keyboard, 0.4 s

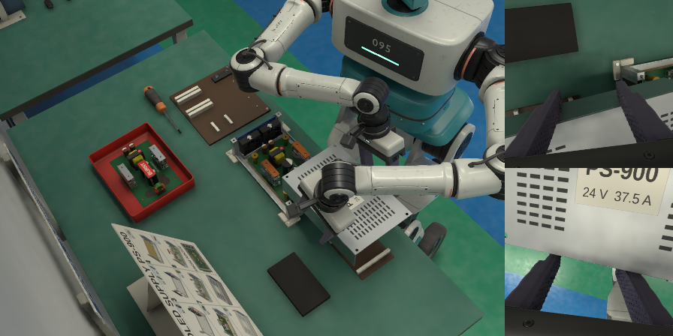R 214 1151 754, 15 96 -21, -55 26 79, 73. L 50 1150 653, -15 97 20, -55 -26 79, 72. Base. Camera 1267, -6 81 58, 100 8 0

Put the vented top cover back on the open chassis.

R> a52 w63 L> a51 w63 x1
